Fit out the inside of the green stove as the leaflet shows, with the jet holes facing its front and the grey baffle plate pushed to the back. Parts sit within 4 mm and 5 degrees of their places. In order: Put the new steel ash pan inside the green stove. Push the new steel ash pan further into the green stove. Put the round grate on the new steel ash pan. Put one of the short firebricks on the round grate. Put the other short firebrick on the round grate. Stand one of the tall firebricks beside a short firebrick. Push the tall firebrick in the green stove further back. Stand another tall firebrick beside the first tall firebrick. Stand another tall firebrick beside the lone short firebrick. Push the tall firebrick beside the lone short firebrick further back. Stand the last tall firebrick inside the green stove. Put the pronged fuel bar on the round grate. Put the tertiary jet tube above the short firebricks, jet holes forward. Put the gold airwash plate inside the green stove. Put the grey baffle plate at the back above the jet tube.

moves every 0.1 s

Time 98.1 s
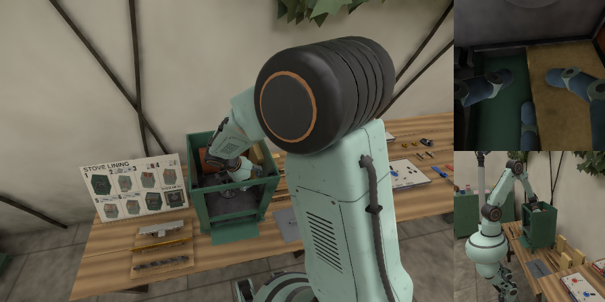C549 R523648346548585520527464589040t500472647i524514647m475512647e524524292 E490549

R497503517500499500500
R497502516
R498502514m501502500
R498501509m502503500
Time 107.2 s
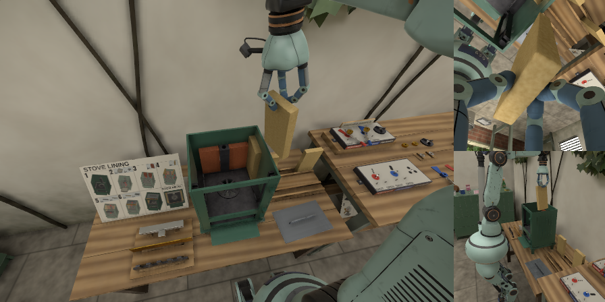C549 R531559343519598495590485541017t500476646i506511641m494511641e546508264 E490549

R459517493502520498500
R465525494502518497500
R476533497502514497500
R486540498501511498500
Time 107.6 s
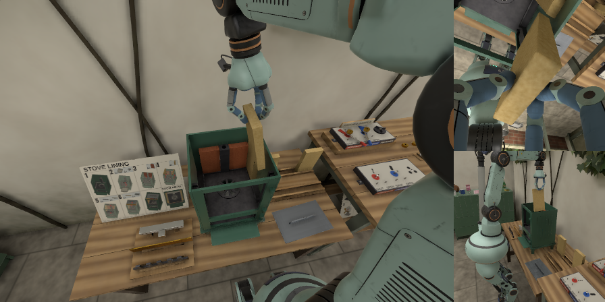C549 R516570340521597493597480515017t500476646i506511641m494511641e543509268 E490549

R494547499501506499500
R499552500
R501554500
R501553500
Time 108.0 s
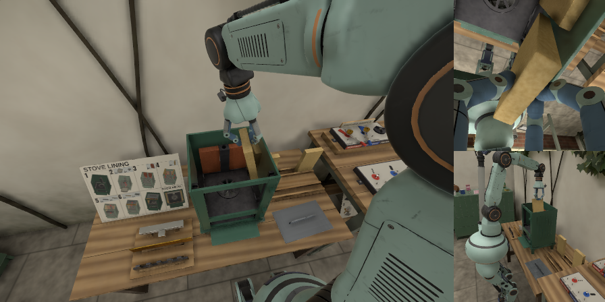C549 R515592340522597492597479510017t500476646i506511641m494511641e541510271 E490549

R500549500
R500541500
R501530500
R501519500
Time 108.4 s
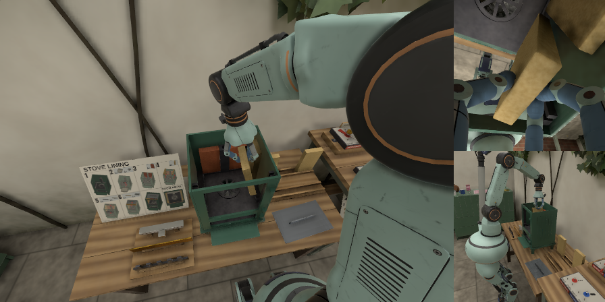C549 R515611340522597492597479510017t500476646i506511641m494511641e538512276 E490549

R500509500
hold
hold
hold
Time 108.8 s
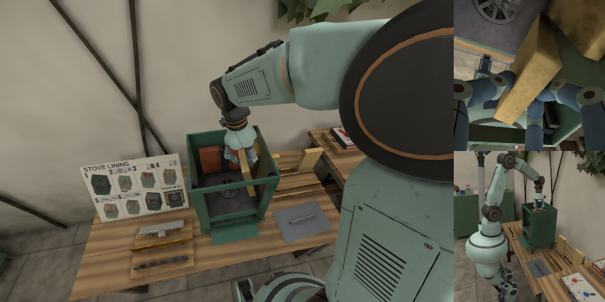C549 R515614340522597492597479510017t500476646i506511641m494511641e538513277 E490549

R502499499499501501500
R505499500499501502500
R507499501
R507500502
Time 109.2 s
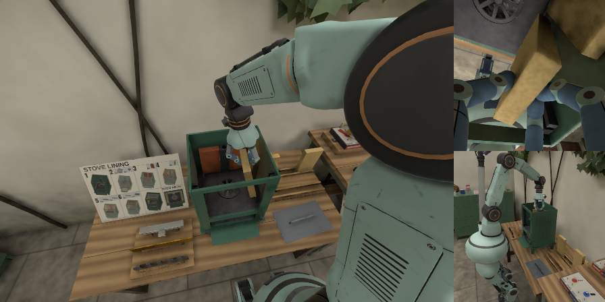C549 R517614340520598491598481509017t500476646i506511641m494511641e539513277 E490549

R506500502
R505500502500498500500
R507501502500497500500
R510502501500496500500
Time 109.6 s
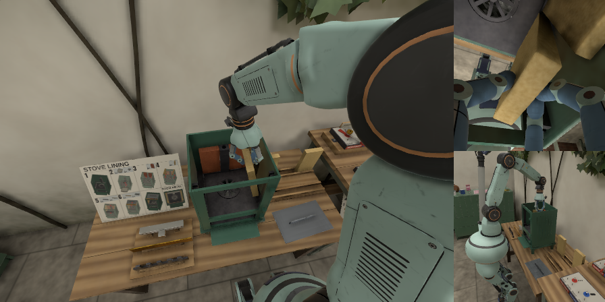C549 R519614341520598492598481512017t500476646i506511641m494511641e539513277 E490549

R512505501500495500500
R511509500500495500500
R506514500
R502517500
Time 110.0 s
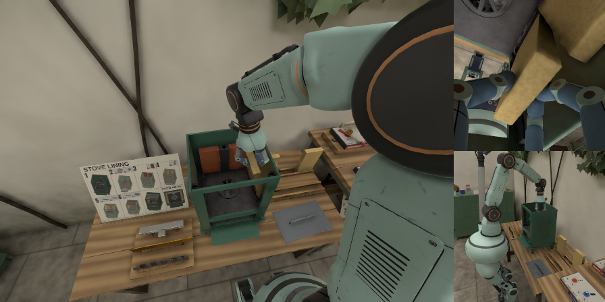C549 R524619342520598493597482518017t500476646i506511641m494511641e540513278 E490549

R500516500
R499511500
hold
hold
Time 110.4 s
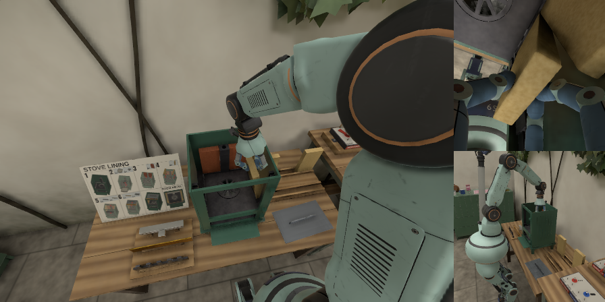C549 R524624342520598493597481517017t500476646i506511641m494511641e539514280 E490549

R500500499
hold
Rt500519491i489490491m511490491
Rt500507498i496496498m504496498
R500500500500500499500t500499500i501500500m499500500
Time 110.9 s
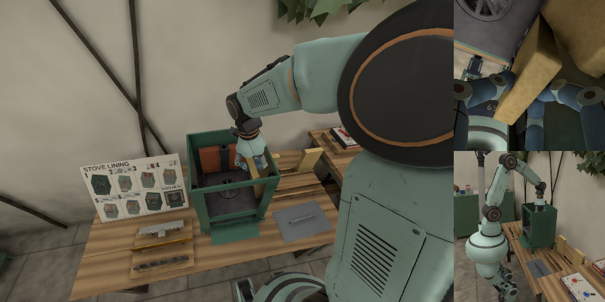C549 R523624341520598493597481517018t500476647i506512641m494512641e539514280 E490549

R500500500501500498500t500497500i503501500m497501500
R500500500t500496499i504502500m496502500
R500500500501499499500
R500499500501499499500
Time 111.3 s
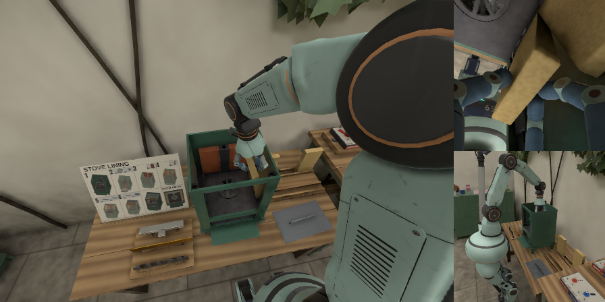C549 R524624342522597495596479518026t500471646i510514641m490514641e539514280 E490549

R500499500501500498500
R500499500502500496500
R499498500503499494500
R499497500504499493500
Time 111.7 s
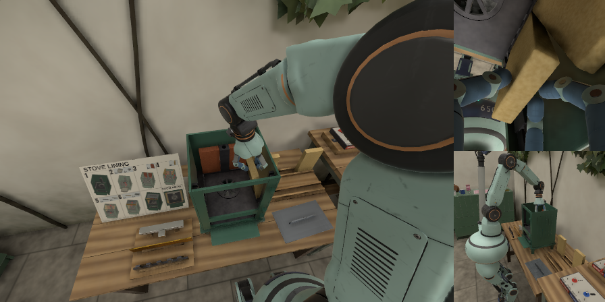C549 R524623342529596498594472518027t500471646i510514642m490514642e538514279 E490549

R499497500505499493500
R500497501505498493500i501500500m498500500
R500497501505498493500t500501500i504501501m496501501
R500497501505499493500
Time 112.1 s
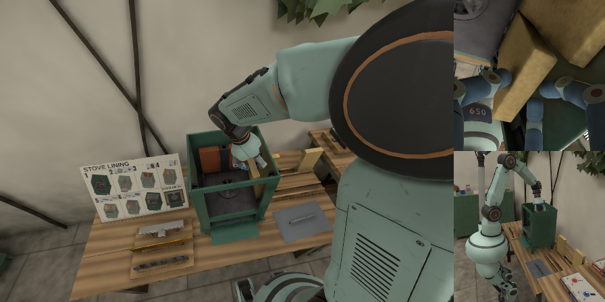C549 R524622342539592506590461517028t500471646i512514642m488514642e536513278 E490549

R503497501504499493500t500502501i505500502m496500502
R507496501502499494500i504500502m496500502
R510495502501500495500
R510496502501500496500i504500502m496500502
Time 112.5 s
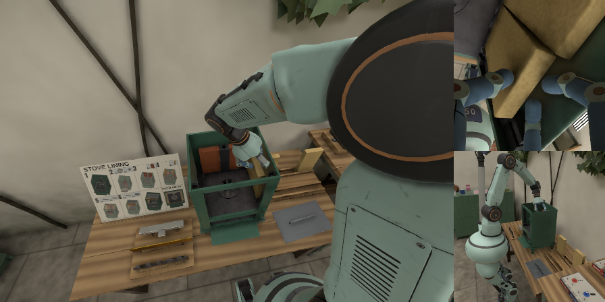C549 R527620343546588509587453516031t500473647i517514644m484514644e535513278 E490549

R506498501i505500502m494500502
Rt500499500i506500502m494500502
hold
Ri503500501m497500501
